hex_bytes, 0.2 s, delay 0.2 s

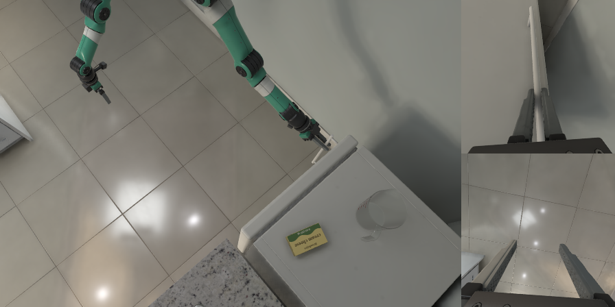R -600 1437 781, 0 100 0, 72 0 -69, 80. L 392 1350 497, 71 59 -37, 46 0 89, 12. Base. Camera 2056, 0 95 33, 100 0 0

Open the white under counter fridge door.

80080080080080080000089783F7327D781B7D1FFE7FF8047FF
